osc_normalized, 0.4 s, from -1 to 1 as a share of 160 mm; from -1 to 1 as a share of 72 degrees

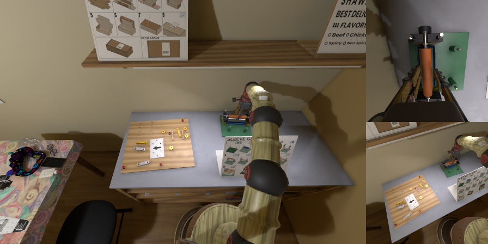R 848 -67 94, 0 1 -100, -99 -15 0, 37. Base. Camera 56 207 932, 60 14 -79, 22 -98 0

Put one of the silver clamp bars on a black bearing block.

[0.002, -0.002, 0.110, 0.000, 0.000, 0.000, 0.44, 0.000, 0.000, 0.000]
